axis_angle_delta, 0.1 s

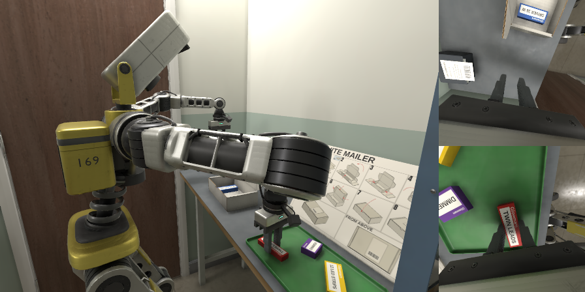R 354 -303 21, 0 1 -100, -100 1 0, 29. L 554 269 212, 1 0 -100, -98 21 -1, 25. Base. Camera -81 -677 455, 54 81 -23, 83 -56 -1

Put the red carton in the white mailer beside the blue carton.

right position: 0.0 0.0 0.7; rotation: 0.00 0.00 1.00 1.3; gripper: 2.2
left position: 0.0 0.0 0.0
base: 0.0 0.0 0.0
